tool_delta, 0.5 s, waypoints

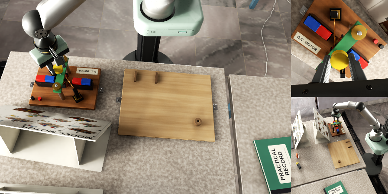R -269 780 488, 0 100 0, -74 0 -67, 33. Base. Camera 923, 6 90 44, 100 -6 0

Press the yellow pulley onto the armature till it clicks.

R502499512500500500490 B500500500
